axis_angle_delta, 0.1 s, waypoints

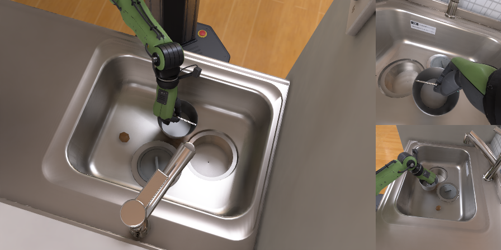R 480 -276 97, 14 30 -94, 57 -81 -17, 0, tips 15 41 124, 17 51 125, 6 43 72, -10 40 64. Camera 859 -511 1134, -31 23 -92, 47 88 6

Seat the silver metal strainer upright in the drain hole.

position: 8.0 3.9 -0.3; rotation: 0.07 -0.06 1.00 8.9; gripper: 0.0; thumb: 0.1 0.9 -0.3; index: 0.2 -0.9 -0.3; middle: 0.0 0.0 -0.5; ring: 0.0 0.1 -0.4
